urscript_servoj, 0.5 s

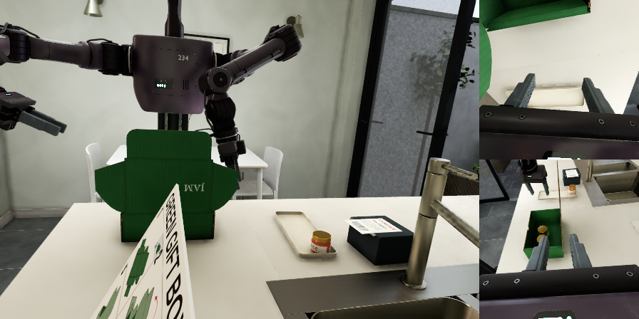R joints 94 56 -102 67 -55 68 30, 577 -245 279, 0 91 -42, 100 0 0, 30. L joints 107 25 -125 101 -73 1 58, 485 183 130, 8 26 -96, -97 26 -1, 70. Torso joints 885. Base. Camera 1302 9 388, -95 21 -22, 20 98 7
servoj([1.6333, 0.9741, -1.7803, 1.1613, -0.9669, 1.1810, 0.5203]) # right
rq_move(185) # right
servoj([1.8758, 0.4332, -2.1782, 1.7542, -1.2823, 0.0256, 1.0037]) # left
rq_move(93) # left
set_torso([0.885])
set_base([0.000, 0.000, 0.0000])

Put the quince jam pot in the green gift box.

servoj([1.6323, 0.9725, -1.7814, 1.1588, -0.9660, 1.1822, 0.5195]) # right
servoj([1.8831, 0.5763, -2.2700, 1.5873, -1.2043, -0.0788, 0.4694]) # left
set_base([0.000, 0.000, -0.0003])
